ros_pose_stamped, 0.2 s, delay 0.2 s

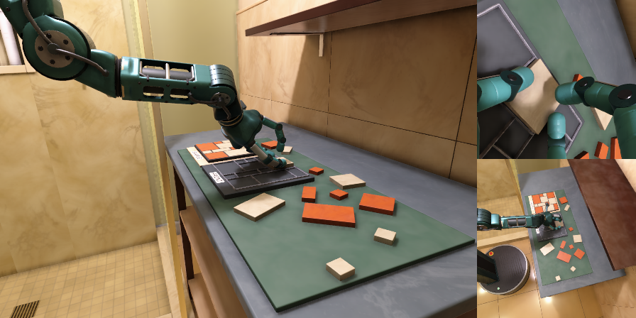R 609 -31 59, 78 -11 -62, 19 -90 40, 33, tips 0 -32 153, 7 4 144, -30 17 153. Base. Camera 212 -599 271, 43 85 -31, 89 -46 -5
pose: {position: {x: 0.6086, y: -0.0309, z: 0.0586}, orientation: {x: 0.882, y: 0.174, z: 0.413, w: 0.144}}
gripper: {position: 0.0333}
thumb: {thumb_x: 0.0000, thumb_y: -0.0323, thumb_z: 0.1527}
index: {index_x: 0.0067, index_y: 0.0039, index_z: 0.1440}
middle: {middle_x: -0.0301, middle_y: 0.0174, middle_z: 0.1530}
base: {forward: 0.0000, left: 0.0000, turn_left: 0.000}

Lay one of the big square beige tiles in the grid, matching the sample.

pose: {position: {x: 0.6088, y: -0.0310, z: 0.0548}, orientation: {x: 0.882, y: 0.174, z: 0.414, w: 0.144}}
gripper: {position: 0.0181}
thumb: {thumb_x: 0.0000, thumb_y: -0.0133, thumb_z: 0.1460}
index: {index_x: 0.0084, index_y: 0.0049, index_z: 0.1446}
middle: {middle_x: -0.0058, middle_y: 0.0035, middle_z: 0.1426}
base: {forward: -0.0001, left: 0.0000, turn_left: 0.000}
